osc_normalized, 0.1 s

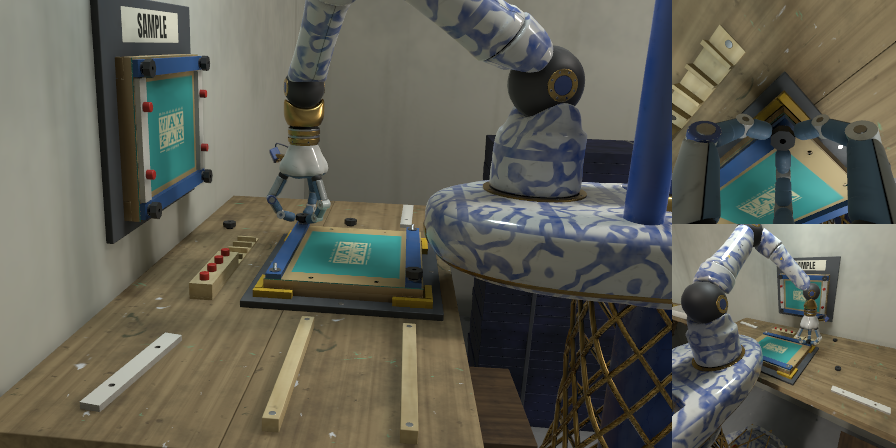R 455 -146 52, -1 0 -100, -95 -31 1, 28, tips 0 -23 132, 19 10 132, -19 10 132. Base. Camera 262 1056 384, 10 -96 -27, -99 -11 3

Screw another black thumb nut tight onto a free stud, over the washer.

[0.003, -0.002, -0.002, -0.003, 0.000, 0.340, 0.59, 0.000, 0.000, 0.000, 0.000, 0.000, 0.000, -0.003, 0.006, 0.000, 0.000, 0.000, 0.000]
